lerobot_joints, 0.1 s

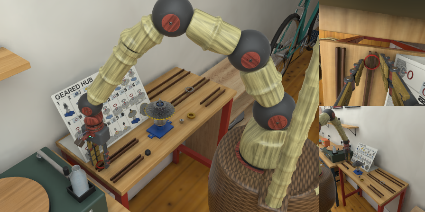R joints -16 29 27 89 0 35 113, 599 168 36, -1 -1 -100, 99 -11 -1, 39. Torso joints 213. Base. Camera 55 821 919, 33 -73 -60, -91 -41 -1
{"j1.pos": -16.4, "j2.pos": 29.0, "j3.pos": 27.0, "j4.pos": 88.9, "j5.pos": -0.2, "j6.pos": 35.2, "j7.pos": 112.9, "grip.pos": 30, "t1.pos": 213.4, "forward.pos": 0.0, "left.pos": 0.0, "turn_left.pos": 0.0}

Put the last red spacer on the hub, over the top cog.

{"j1.pos": -15.9, "j2.pos": 26.4, "j3.pos": 26.5, "j4.pos": 90.2, "j5.pos": -0.2, "j6.pos": 37.0, "j7.pos": 112.4, "grip.pos": 22, "t1.pos": 213.5, "forward.pos": 0.1, "left.pos": 0.0, "turn_left.pos": 0.0}
